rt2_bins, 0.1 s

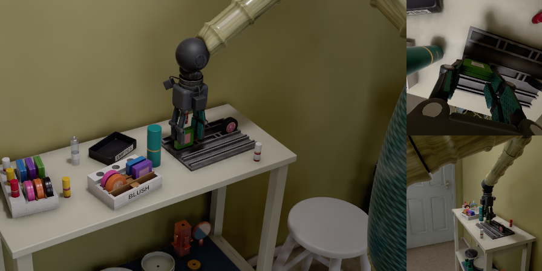R 732 -100 71, 0 0 -100, -38 -93 0, 53. Base. Camera -5 1143 953, 41 -75 -52, -85 -52 6

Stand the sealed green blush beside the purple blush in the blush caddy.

0 125 136 139 128 128 130 140 128 128 128
